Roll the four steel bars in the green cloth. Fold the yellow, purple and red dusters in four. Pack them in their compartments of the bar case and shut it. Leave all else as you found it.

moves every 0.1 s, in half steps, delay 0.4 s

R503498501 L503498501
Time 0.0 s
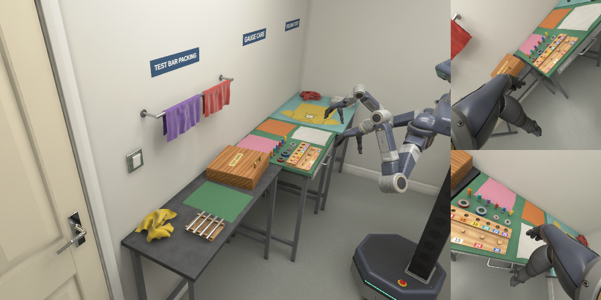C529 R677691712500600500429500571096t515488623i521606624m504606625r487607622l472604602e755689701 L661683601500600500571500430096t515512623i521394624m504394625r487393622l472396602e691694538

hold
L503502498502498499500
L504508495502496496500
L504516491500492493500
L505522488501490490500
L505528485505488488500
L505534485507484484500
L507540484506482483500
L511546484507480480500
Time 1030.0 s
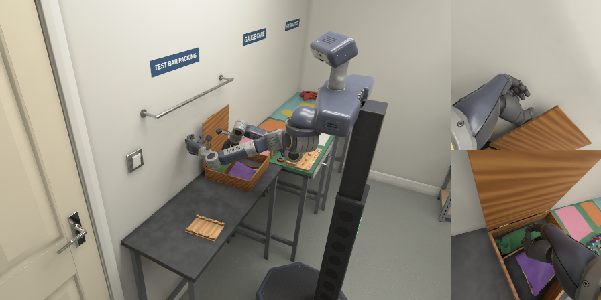C529 R506717632483597482481515597000t533578594i529610622m505540564r490538559l478538554e592689602 L466677616508500600600502492026t515474624i521432625m504433625r487432621l472430609e562657569

R526476501521486497500 L507498517
R526476501523486496500 L506498515499500498500
R527474503524484497500 L507498517
R528474500524484497500 L509500516
R528474500522484498500 L509500516499500498500
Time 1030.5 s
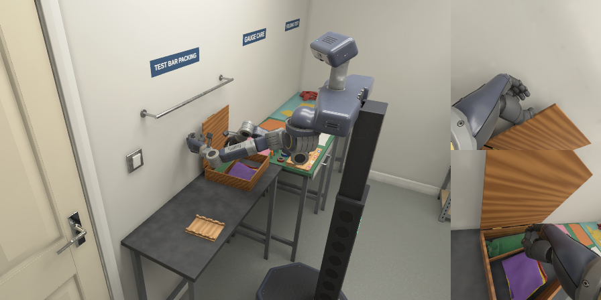C529 R512711634486599501466494594000t533578594i529610622m505540564r490538559l478538554e600693601 L467677621508500600600500492026t515474624i521432625m504433625r487432621l472430609e563656570

R531472501516480500500 L509498516
R535470500511476503500 L509498516
R540468497506474503500 L511498515
R545464494505474504500 L511498515e500492504
R549458492505474504500 L509498516
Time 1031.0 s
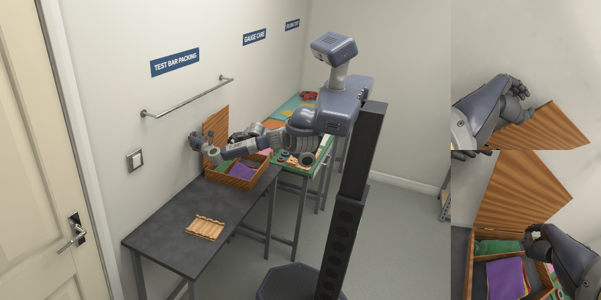C529 R519704636487597521452476584000t533578594i529610622m505540564r490538559l478538554e609695600 L469678626508500600600498492026t515474624i521432625m504433625r487432621l472430609e565655570

R551456491505472504500 L509498516
R549452492505472504500 L510498513
R547448493503472505500 L510498513
R542446496503472505500 L510498513
R538444501505474504500 L511500515
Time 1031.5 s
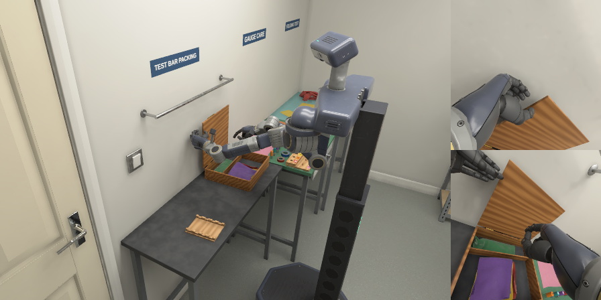C529 R531694635478595522434469568000t533578594i529610622m505540564r490538559l478538554e622698596 L471678630508501600600498492026t515474624i521432625m504433625r487432621l472430609e566654571

R531440505506478506500 L510500513
R523440507504484507500 L507500512
R517448509504490507500 L507498508
R511458507503492505500 L506498506
R507474500
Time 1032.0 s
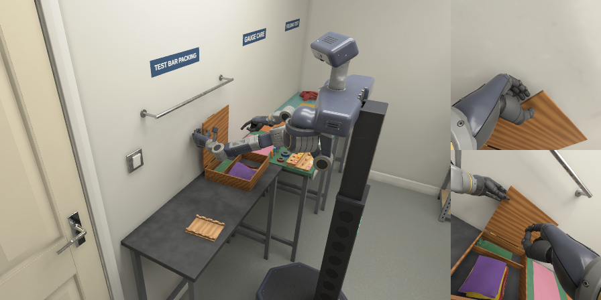C529 R542679635468593519421463548000t533578594i529610622m505540564r490538559l478538554e629698593 L474678635508501600600498492026t515474624i521432625m504433625r487432621l472430609e568653572

R503490498
hold
hold
hold
hold
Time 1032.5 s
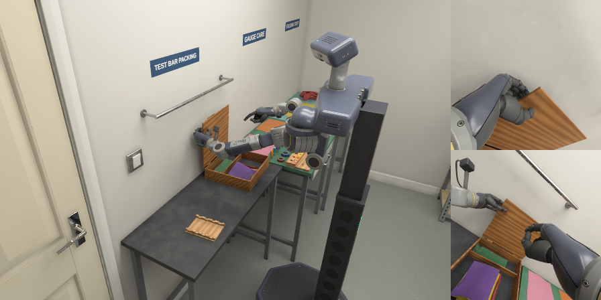C529 R545669637463591518419458541000t533578594i529610622m505540564r490538559l478538554e622698597 L475678637508501600600498492026t515474624i521432625m504433625r487432621l472430609e569653572

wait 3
Rt500498502
Rt498485516i498499501m500498512r500498504l500499501
Rt493453531i495498502m500510541r500496524l502494512
Rt488427527i493496502m499541556r498525556l500506540
Rt486429512m499565545r497562557l496541552
Rt488453499m499555520r498564535l493567534
Rt493478496m499527503r499541507l495559507
Rm500510499r500518498
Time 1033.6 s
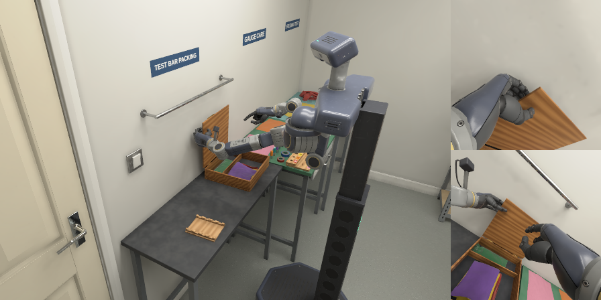C529 R545669637463591518419458541011t530550619i525609623m505541593r491533575l479533562e622698597 L475678637508501600600498492026t515474624i521432625m504433625r487432621l472430609e569653572

Rt499497499r500510498l499511495
hold
hold
hold
Rt500508501i500487501m500492500r500492500l500495503 L500498496t500496500i500504500m500505500r500504500l500505500
